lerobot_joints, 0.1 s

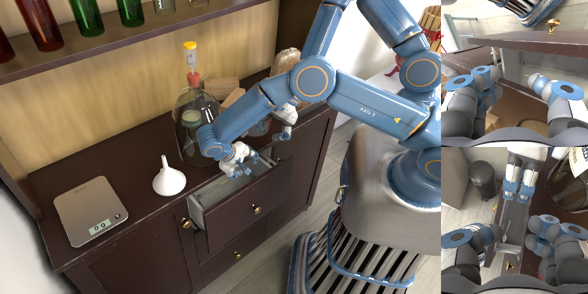R joints 19 39 28 131 26 -11 -4, 443 -17 974, 38 52 -77, 87 -48 11, 30, tips 0 -27 108, 15 26 109, -15 26 109. L joints -20 72 -43 73 -131 -76 26, 508 75 900, -34 -46 -82, 49 66 -57, 36, tips 0 30 116, 16 -28 118, -16 -29 118. Torso joints 233. Camera 367 749 1625, 23 -70 -68, -96 -28 -4
{"right_j1.pos": 18.6, "right_j2.pos": 39.2, "right_j3.pos": 28.2, "right_j4.pos": 130.5, "right_j5.pos": 26.1, "right_j6.pos": -10.6, "right_j7.pos": -4.0, "right_grip.pos": 26, "right_thumb_x.pos": 0.0, "right_thumb_y.pos": -26.6, "right_thumb_z.pos": 108.2, "right_index_x.pos": 14.9, "right_index_y.pos": 25.8, "right_index_z.pos": 109.4, "right_middle_x.pos": -14.9, "right_middle_y.pos": 25.8, "right_middle_z.pos": 109.3, "left_j1.pos": -20.3, "left_j2.pos": 72.2, "left_j3.pos": -43.2, "left_j4.pos": 72.9, "left_j5.pos": -130.7, "left_j6.pos": -76.4, "left_j7.pos": 25.7, "left_grip.pos": 31, "left_thumb_x.pos": 0.0, "left_thumb_y.pos": 30.1, "left_thumb_z.pos": 116.0, "left_index_x.pos": 15.6, "left_index_y.pos": -28.1, "left_index_z.pos": 117.7, "left_middle_x.pos": -15.6, "left_middle_y.pos": -28.6, "left_middle_z.pos": 117.6, "t1.pos": 232.8}

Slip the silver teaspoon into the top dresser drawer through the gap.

{"right_j1.pos": 18.7, "right_j2.pos": 39.2, "right_j3.pos": 28.2, "right_j4.pos": 130.5, "right_j5.pos": 26.1, "right_j6.pos": -10.6, "right_j7.pos": -4.0, "right_grip.pos": 26, "right_thumb_x.pos": 0.0, "right_thumb_y.pos": -26.7, "right_thumb_z.pos": 108.2, "right_index_x.pos": 15.1, "right_index_y.pos": 25.6, "right_index_z.pos": 109.4, "right_middle_x.pos": -14.9, "right_middle_y.pos": 26.0, "right_middle_z.pos": 109.3, "left_j1.pos": -20.0, "left_j2.pos": 68.9, "left_j3.pos": -44.7, "left_j4.pos": 74.9, "left_j5.pos": -132.4, "left_j6.pos": -78.4, "left_j7.pos": 24.4, "left_grip.pos": 35, "left_thumb_x.pos": 0.0, "left_thumb_y.pos": 31.7, "left_thumb_z.pos": 115.9, "left_index_x.pos": 15.6, "left_index_y.pos": -30.3, "left_index_z.pos": 117.7, "left_middle_x.pos": -15.5, "left_middle_y.pos": -31.0, "left_middle_z.pos": 117.6, "t1.pos": 232.8}
